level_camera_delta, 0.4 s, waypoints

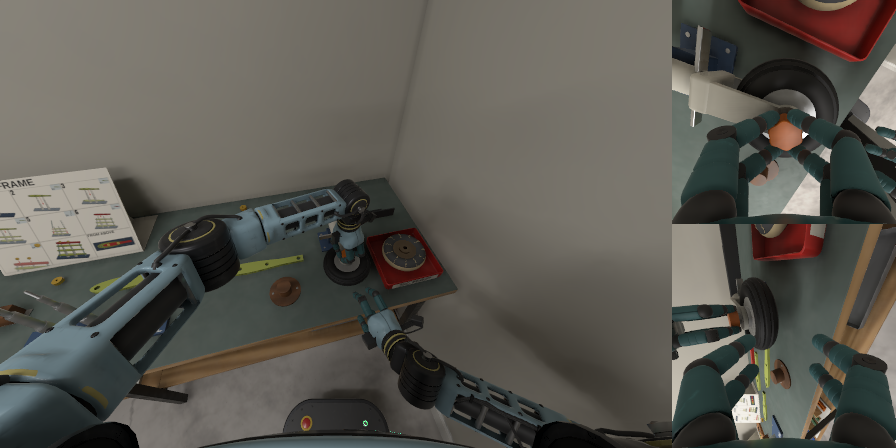R 77 585 235, -32 53 78, 20 85 -49, 58, tips 19 -37 131, 19 37 131, -19 37 131, -19 -37 131. L 32 559 381, -1 100 0, 57 0 -82, 7, tips 21 11 127, 19 -12 129, -19 -7 128, -19 10 129. Base. Head 0 48. Camera 1483, 0 74 67, 100 0 0

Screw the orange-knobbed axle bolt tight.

R500500500500500500501t500500500i500500500m500500500r500500500 L501499500500571499493t498487494i500527484m500521486r500475485 B500500500
